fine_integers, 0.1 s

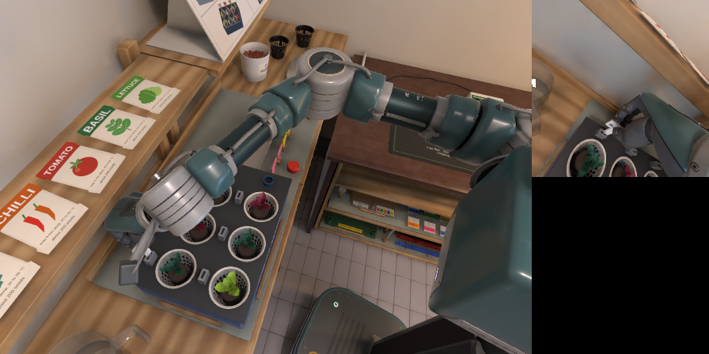R 575 226 193, 4 1 -100, 98 20 4, 0, tips 15 40 124, 24 54 125, 6 53 125, -10 43 56, -22 42 51. Base. Camera 277 320 731, 26 -53 -81, -87 -50 5
57528,22603,19337,19732,24100,447,0,1533,3956,12353,2357,5354,12522,603,5281,12508,-993,4313,5585,-2186,4185,5113,0,0,0

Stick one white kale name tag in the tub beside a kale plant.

57538,22569,19291,19633,24195,446,0,1809,5802,11582,2131,4361,12122,528,4288,12002,-1003,4338,5560,-2150,4189,5127,-16,6,1
